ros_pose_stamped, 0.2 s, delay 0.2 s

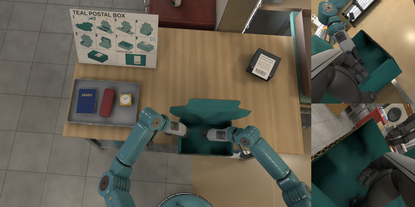R 499 -23 19, 27 3 -96, 1 100 3, 34, tips 14 21 125, 21 70 125, 4 70 125. L 474 145 92, 0 -1 -100, -2 100 -1, 33, tips 16 -23 124, 21 -71 126, 4 -72 126. Base. Camera 236 221 1249, 31 2 -95, 7 -100 0
right_pose: {position: {x: 0.4992, y: -0.0230, z: 0.0190}, orientation: {x: 0.005, y: 0.991, z: 0.015, w: 0.136}}
right_gripper: {position: 0.0343}
right_thumb: {thumb_x: 0.0138, thumb_y: 0.0207, thumb_z: 0.1249}
right_index: {index_x: 0.0214, index_y: 0.0697, index_z: 0.1254}
right_middle: {middle_x: 0.0041, middle_y: 0.0702, middle_z: 0.1251}
left_pose: {position: {x: 0.4740, y: 0.1455, z: 0.0925}, orientation: {x: 0.011, y: -1.000, z: 0.004, w: 0.000}}
left_gripper: {position: 0.0333}
left_thumb: {thumb_x: 0.0155, thumb_y: -0.0234, thumb_z: 0.1244}
left_index: {index_x: 0.0211, index_y: -0.0713, index_z: 0.1263}
left_middle: {middle_x: 0.0042, middle_y: -0.0721, middle_z: 0.1264}
base: {forward: 0.0000, left: 0.0000, turn_left: 0.000}

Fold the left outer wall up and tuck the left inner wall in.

right_pose: {position: {x: 0.4984, y: -0.0264, z: 0.0046}, orientation: {x: 0.003, y: 0.991, z: 0.003, w: 0.131}}
right_gripper: {position: 0.0340}
right_thumb: {thumb_x: 0.0158, thumb_y: 0.0237, thumb_z: 0.1239}
right_index: {index_x: 0.0219, index_y: 0.0756, index_z: 0.1272}
right_middle: {middle_x: 0.0041, middle_y: 0.0696, middle_z: 0.1252}
left_pose: {position: {x: 0.4757, y: 0.1453, z: 0.1053}, orientation: {x: 0.011, y: -1.000, z: 0.000, w: 0.001}}
left_gripper: {position: 0.0320}
left_thumb: {thumb_x: 0.0155, thumb_y: -0.0241, thumb_z: 0.1238}
left_index: {index_x: 0.0211, index_y: -0.0703, index_z: 0.1253}
left_middle: {middle_x: 0.0042, middle_y: -0.0711, middle_z: 0.1255}
